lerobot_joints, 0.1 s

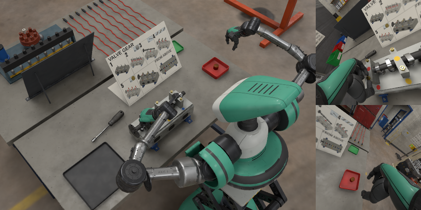R joints 114 87 -80 114 -103 86 -140, 472 -399 251, 0 0 -100, 97 -25 0, 23, tips 15 21 125, 15 73 125, 6 44 74, -10 40 66, -21 39 59. L joints 138 66 -118 140 70 -84 92, 417 197 153, -1 -1 -100, -95 -32 1, 7, tips 18 -31 106, 18 -63 108, 7 -43 74, -10 -40 66, -22 -39 59. Torso joints 226. Base. Camera -263 698 1404, 47 -38 -80, -65 -76 -2
{"right_j1.pos": 114.1, "right_j2.pos": 86.8, "right_j3.pos": -79.6, "right_j4.pos": 114.1, "right_j5.pos": -102.9, "right_j6.pos": 85.7, "right_j7.pos": -139.8, "right_grip.pos": 24, "right_thumb_x.pos": 14.9, "right_thumb_y.pos": 20.6, "right_thumb_z.pos": 124.7, "right_index_x.pos": 15.0, "right_index_y.pos": 73.2, "right_index_z.pos": 125.1, "right_middle_x.pos": 5.8, "right_middle_y.pos": 43.5, "right_middle_z.pos": 74.3, "right_ring_x.pos": -9.6, "right_ring_y.pos": 40.2, "right_ring_z.pos": 65.6, "right_little_x.pos": -21.3, "right_little_y.pos": 38.9, "right_little_z.pos": 59.4, "left_j1.pos": 137.7, "left_j2.pos": 65.6, "left_j3.pos": -117.6, "left_j4.pos": 139.6, "left_j5.pos": 70.2, "left_j6.pos": -83.6, "left_j7.pos": 92.0, "left_grip.pos": 8, "left_thumb_x.pos": 18.0, "left_thumb_y.pos": -30.7, "left_thumb_z.pos": 106.0, "left_index_x.pos": 17.7, "left_index_y.pos": -63.0, "left_index_z.pos": 108.1, "left_middle_x.pos": 6.6, "left_middle_y.pos": -43.1, "left_middle_z.pos": 73.7, "left_ring_x.pos": -9.8, "left_ring_y.pos": -40.5, "left_ring_z.pos": 66.0, "left_little_x.pos": -21.7, "left_little_y.pos": -38.5, "left_little_z.pos": 59.3, "t1.pos": 225.9, "forward.pos": 0.0, "left.pos": 0.0, "turn_left.pos": 0.0}

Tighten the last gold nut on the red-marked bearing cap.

{"right_j1.pos": 114.0, "right_j2.pos": 86.8, "right_j3.pos": -79.6, "right_j4.pos": 114.1, "right_j5.pos": -102.9, "right_j6.pos": 85.6, "right_j7.pos": -139.8, "right_grip.pos": 24, "right_thumb_x.pos": 15.0, "right_thumb_y.pos": 20.6, "right_thumb_z.pos": 124.7, "right_index_x.pos": 15.0, "right_index_y.pos": 73.4, "right_index_z.pos": 125.2, "right_middle_x.pos": 5.7, "right_middle_y.pos": 43.6, "right_middle_z.pos": 74.5, "right_ring_x.pos": -9.7, "right_ring_y.pos": 40.2, "right_ring_z.pos": 65.1, "right_little_x.pos": -20.7, "right_little_y.pos": 39.2, "right_little_z.pos": 59.6, "left_j1.pos": 136.1, "left_j2.pos": 51.2, "left_j3.pos": -116.7, "left_j4.pos": 133.0, "left_j5.pos": 78.8, "left_j6.pos": -98.3, "left_j7.pos": 122.6, "left_grip.pos": 8, "left_thumb_x.pos": 18.0, "left_thumb_y.pos": -30.7, "left_thumb_z.pos": 106.0, "left_index_x.pos": 17.6, "left_index_y.pos": -63.0, "left_index_z.pos": 108.1, "left_middle_x.pos": 6.6, "left_middle_y.pos": -43.7, "left_middle_z.pos": 73.3, "left_ring_x.pos": -9.9, "left_ring_y.pos": -40.1, "left_ring_z.pos": 65.6, "left_little_x.pos": -21.4, "left_little_y.pos": -38.6, "left_little_z.pos": 59.5, "t1.pos": 226.4, "forward.pos": -0.1, "left.pos": 0.1, "turn_left.pos": 0.0}
